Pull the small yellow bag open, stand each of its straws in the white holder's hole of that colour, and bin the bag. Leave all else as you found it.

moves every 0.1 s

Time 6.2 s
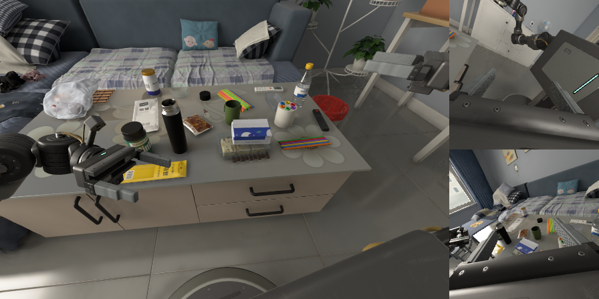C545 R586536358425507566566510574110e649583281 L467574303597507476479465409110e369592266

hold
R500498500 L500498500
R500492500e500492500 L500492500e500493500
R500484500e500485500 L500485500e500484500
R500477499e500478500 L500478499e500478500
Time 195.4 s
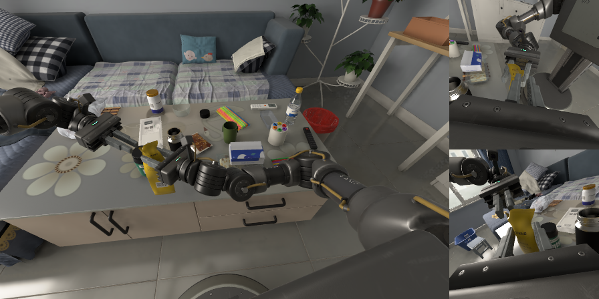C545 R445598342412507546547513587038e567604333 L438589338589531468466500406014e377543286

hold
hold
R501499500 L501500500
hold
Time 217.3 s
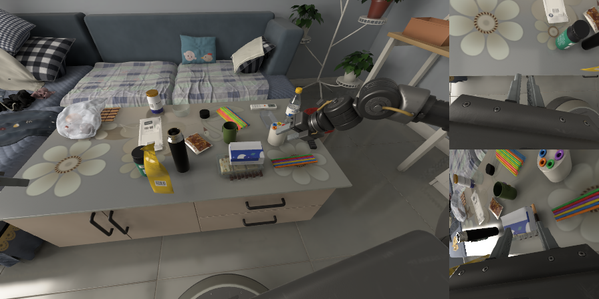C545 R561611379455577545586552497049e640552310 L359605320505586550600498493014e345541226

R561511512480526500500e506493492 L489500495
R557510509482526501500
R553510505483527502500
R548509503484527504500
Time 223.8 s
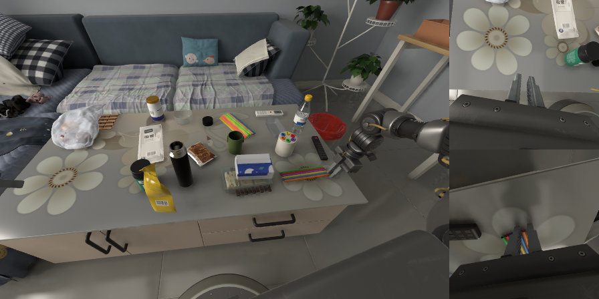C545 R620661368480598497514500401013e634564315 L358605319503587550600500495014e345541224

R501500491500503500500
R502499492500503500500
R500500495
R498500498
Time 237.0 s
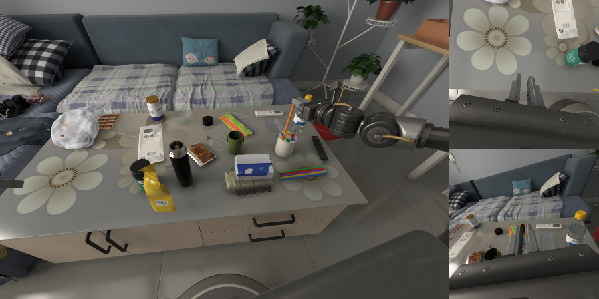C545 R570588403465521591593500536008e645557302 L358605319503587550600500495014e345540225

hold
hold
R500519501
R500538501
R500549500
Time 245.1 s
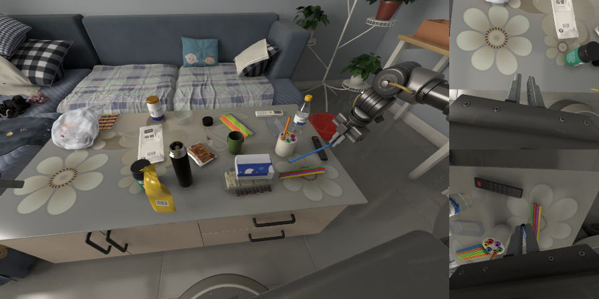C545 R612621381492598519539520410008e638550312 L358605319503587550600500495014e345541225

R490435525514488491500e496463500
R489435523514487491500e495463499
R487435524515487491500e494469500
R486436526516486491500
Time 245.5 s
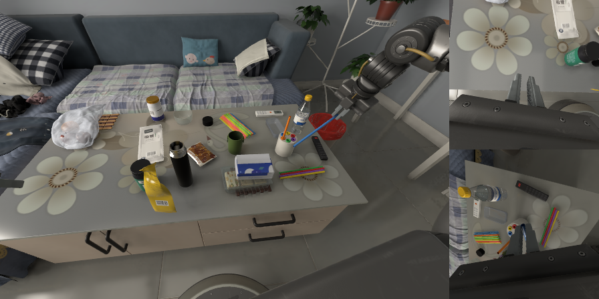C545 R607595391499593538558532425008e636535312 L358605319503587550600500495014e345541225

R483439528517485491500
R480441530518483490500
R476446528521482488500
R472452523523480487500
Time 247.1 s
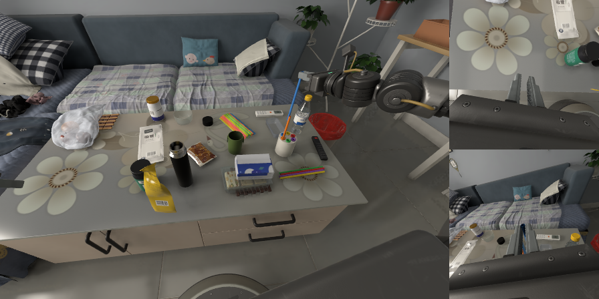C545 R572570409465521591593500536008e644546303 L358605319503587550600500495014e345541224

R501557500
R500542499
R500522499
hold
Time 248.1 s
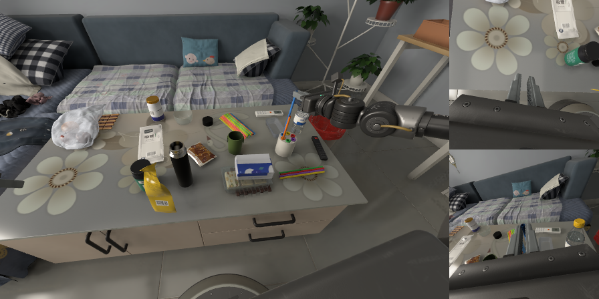C545 R572584410465520591593500536008e643551306 L358605319503587550600500495014e345541225

R499504502
R500503501
R500504500
R500506499
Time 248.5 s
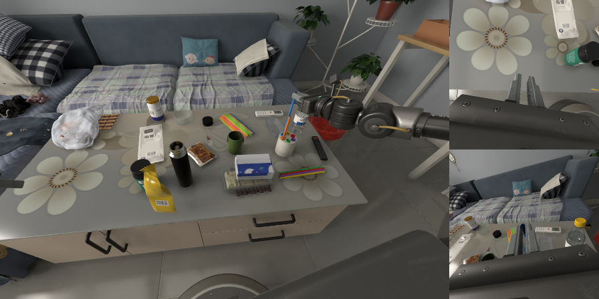C545 R571586410464521591593499537008e642552306 L358605319503587550600500495014e345541225

R500507500
R500506500
hold
hold
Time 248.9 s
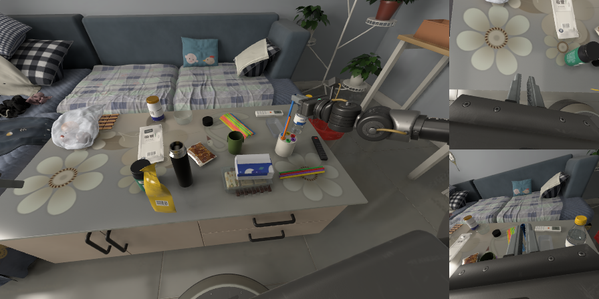C545 R572588410464521591593499537008e642552307 L358605319503587550600500495014e345541225

R500500500
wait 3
R500515499
R500532499499501501500
R500541500
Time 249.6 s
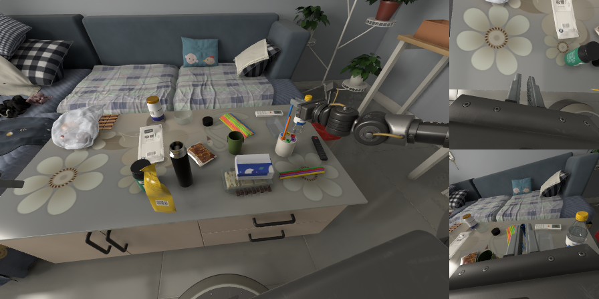C545 R571594410464521591593500536008e641554308 L358605319503587550600500495014e345541225

R500538500
R500525499
hold
hold
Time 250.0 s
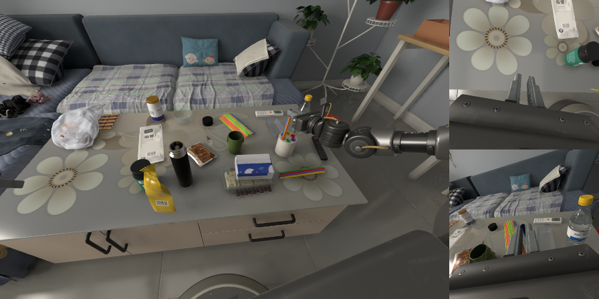C545 R571605410465521591593500536008e638558311 L358605319503587550600500495014e345541224

hold
hold
R500499500500500500505
hold
R500500500
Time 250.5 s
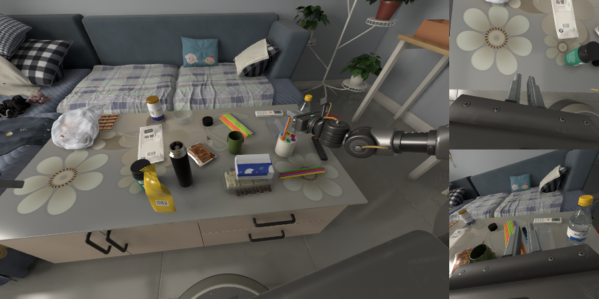C545 R571605410465521591593500536013e639558311 L358605319503587550600500495014e345541225

hold
hold
hold
R501498498
R507493485499501501500
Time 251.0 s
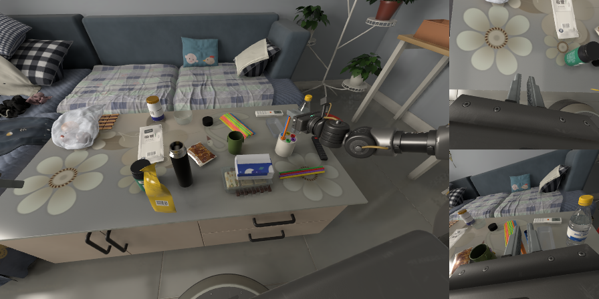C545 R572605409465521591593500536013e639558311 L358605319503587550600500495014e345541225

R515490473497503502500
R521499473490509506500
R523513482482516510500
R524522488477520513500
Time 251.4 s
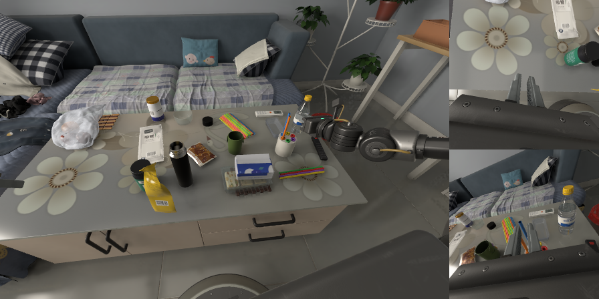C545 R579605400474531591596512524013e645556302 L358605319503586550600500495014e345541225

R525526489476521513500
R525527488476521513500
R525527487476521513500
R526527486476521513500
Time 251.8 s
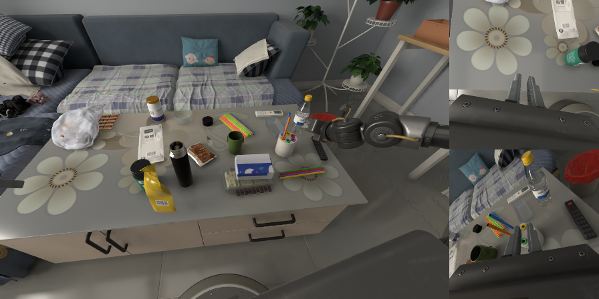C545 R589615395491557582594533487013e645553302 L358605319503587550600500495014e345541225

R527528485476521513500
R526529485476521513500
R526529485475522513500
R525528484475522513500
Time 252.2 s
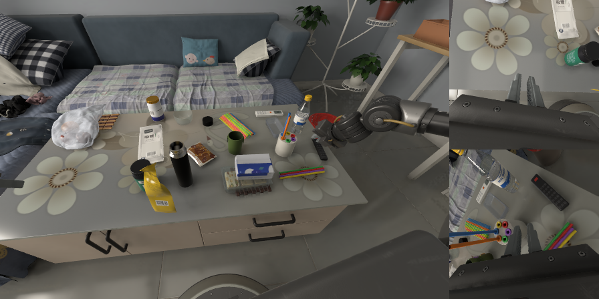C545 R600627389499580560578538450013e642552306 L358605319503587550600500495014e345541225

R524528484475521513500
R524528483476521513500
R524528483476521513500e490499513
R525528482476521513500e489500515
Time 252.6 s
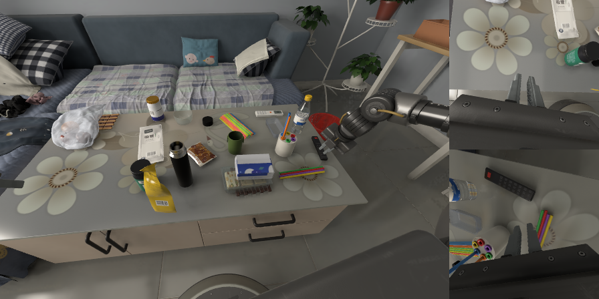C545 R610638382496595530551528418013e639552310 L358605319503587550600500495014e345541225

R524527482476521513500
R524527482476520513500
R523525483478519512500
R514515490486513508500
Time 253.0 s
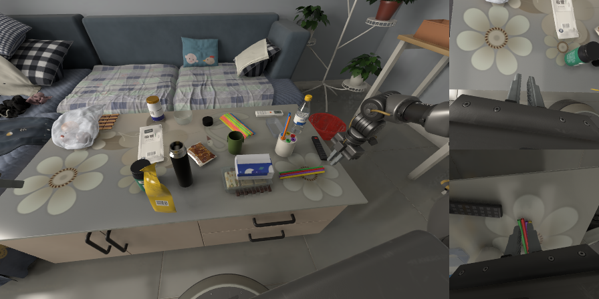C545 R620649375482598500521504402013e632555318 L358605319503587550600500495014e345541225

R505505497
hold
hold
hold
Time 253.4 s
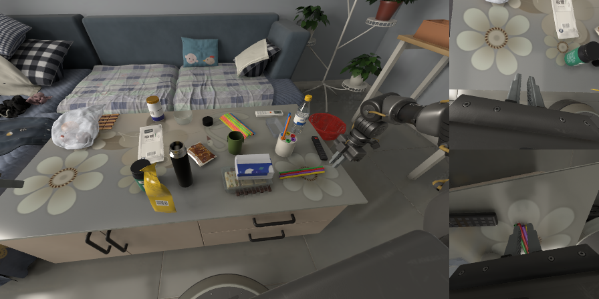C545 R621651374480598497517500401013e631556320 L358605319503587550600500495014e345541225

R500513499
R499524498
R499527498
R498520499
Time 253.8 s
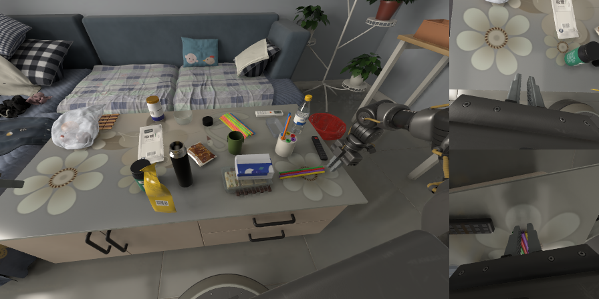C545 R621658374480598496517500401013e629560321 L358605319503587550600500495014e345541224

R491510498
R484503498
R487500498
hold
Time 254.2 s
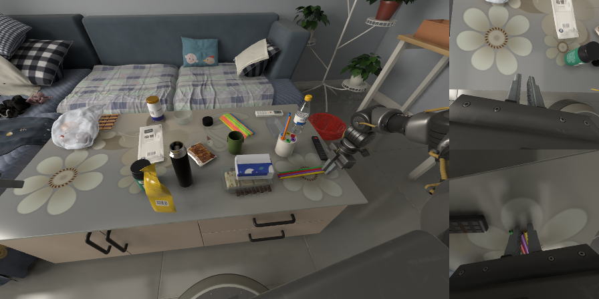C545 R616661373480598497517500401013e629561321 L358605319503587550600500495014e345541225

R501500495
R501500492
R502500491500501500500
R501500492
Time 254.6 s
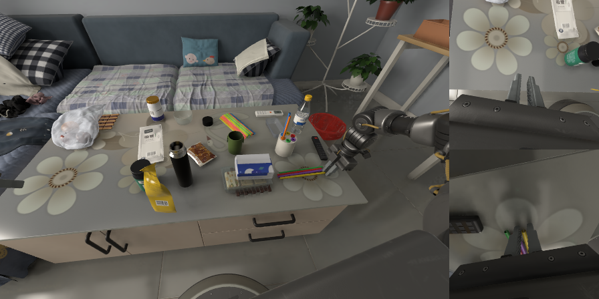C545 R616661371480598497516500401013e631561319 L358605319503587550600500495014e345541225

hold
R498500498
R494500499
R491499498
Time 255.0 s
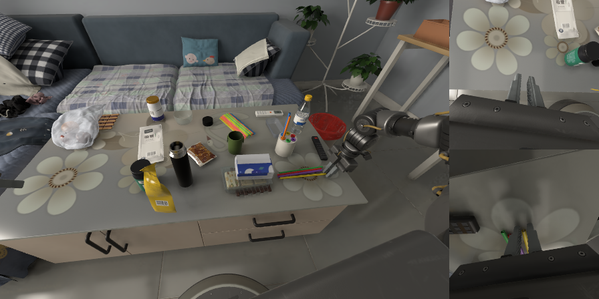C545 R616661369480598497516500401013e633561318 L358605319503587550600500495014e345541225

R491499498
R493500499
hold
hold
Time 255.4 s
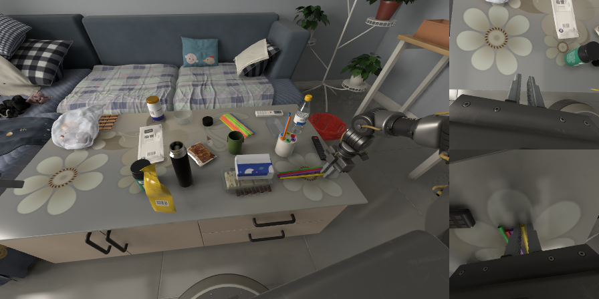C545 R613661369480598497516500401013e633561318 L358605319503587550600500495014e345541225

hold
R500499501500504501500
R500499502500507501500
R500500501
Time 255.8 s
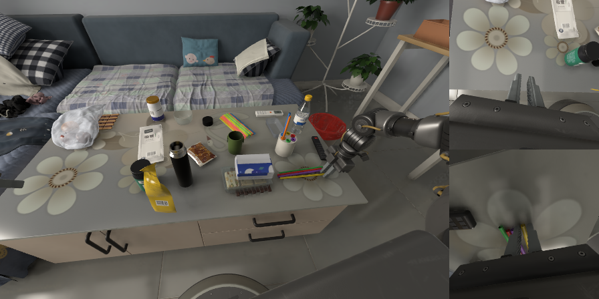C545 R613661369479598498511500401013e633561317 L358605319503587550600500495014e345541225

R500500500500502500500
R500500500
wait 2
R500500500500500500496
hold
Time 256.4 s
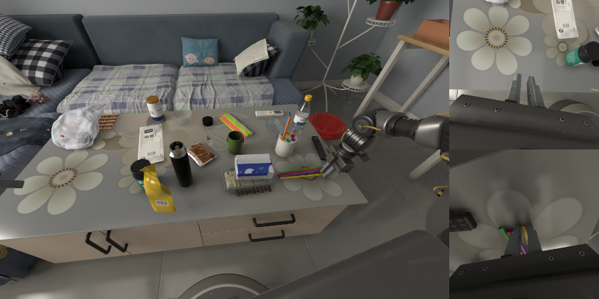C545 R613661369479598498509500400013e633561317 L358605319503587550600500495014e345541225

hold
hold
hold
hold
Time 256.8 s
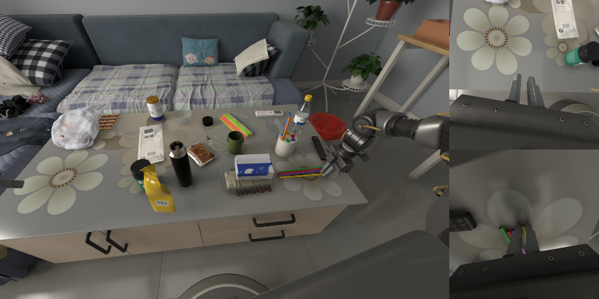C545 R613661369479598498509500400009e633561317 L358605319503587550600500495014e345541225

hold
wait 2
R500500500500500500504
hold
hold
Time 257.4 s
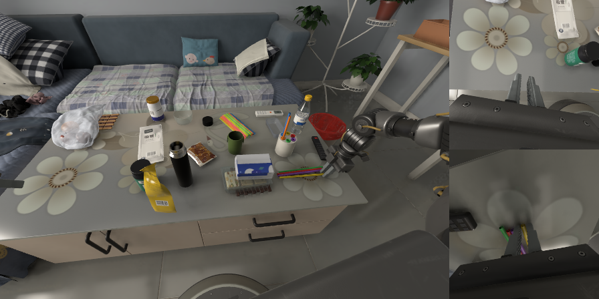C545 R613661369479598498509500400013e633561317 L358605319503587550600500495014e345541225

hold
hold
hold
R500500500500500500497
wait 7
R500499500500500500503
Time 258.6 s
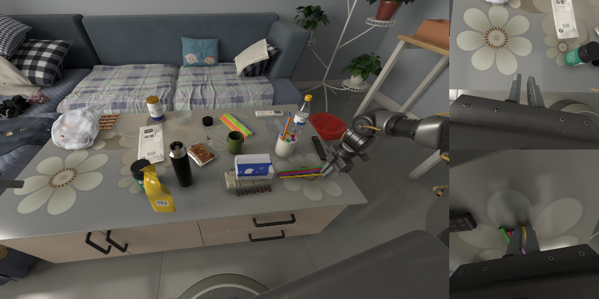C545 R613661369479598498509500400009e633561317 L358605319503587550600500495014e345541225

hold
hold
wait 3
R500500500500500500497
hold
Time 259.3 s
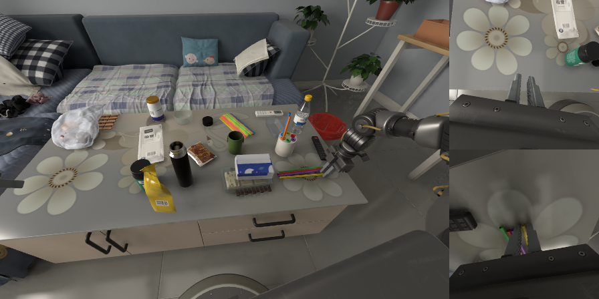C545 R613661369479598498509500400012e633561317 L358605319503587550600500495014e345541225

hold
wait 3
R500500500500500500505
hold
hold
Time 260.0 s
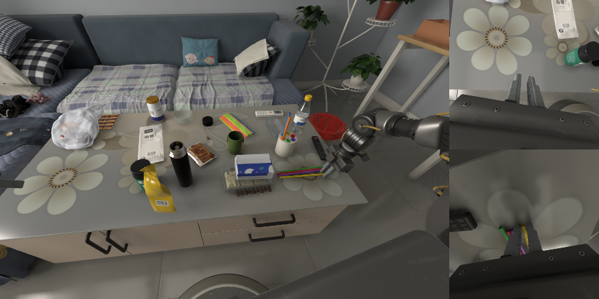C545 R613661369479598498509500400014e633561317 L358605319503587550600500495014e345541225

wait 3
R500500499500500500495
hold
R500500500
hold
hold
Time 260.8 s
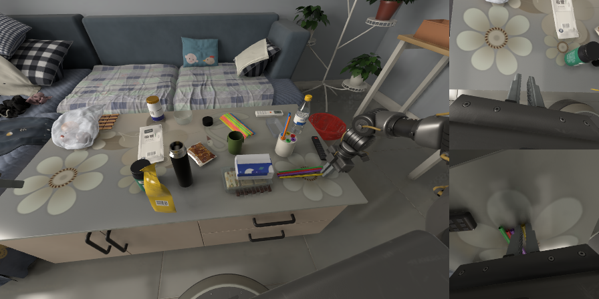C545 R613661369479598498509500400008e633561317 L358605319503587550600500495014e345541225

hold
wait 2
R500486501
R501471505501499499500
R500458519508493495500
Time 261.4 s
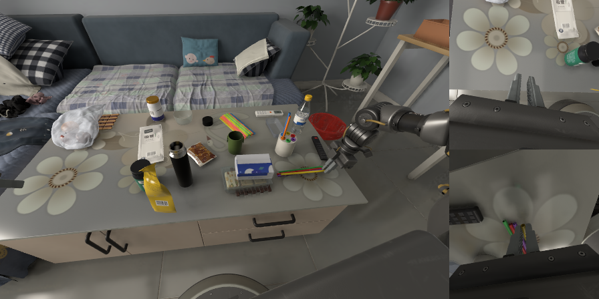C545 R613653371480598499511502401008e634559316 L358605319503587550600500495014e345541225

R498454535515486490500e500478500
R496450544519481488500e500476503
R494449544520481487500e499477501
R491447541521481487500e500481499
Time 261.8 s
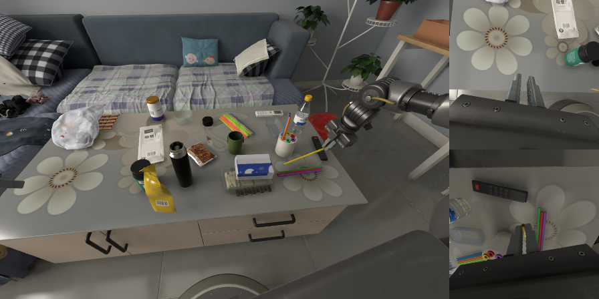C545 R611633388494597523537523410008e634549316 L358606319503587550600500495014e345541225

R488445539521481487500
R485444535521480487500
R482443532521480487500
R479443527522480487500
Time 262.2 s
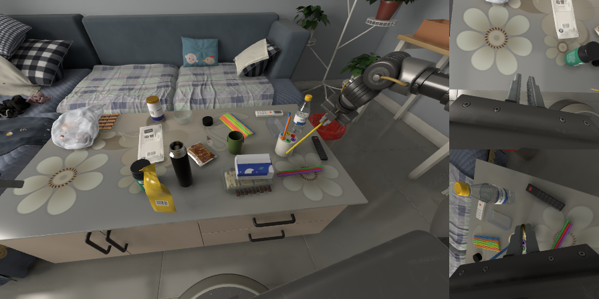C545 R605609402501587550566537435008e635543315 L358605319503587550600500495014e345541225

R477445523522480487500
R476448519522480487500
R475452516522480487500
R474459511522480487500e509499488
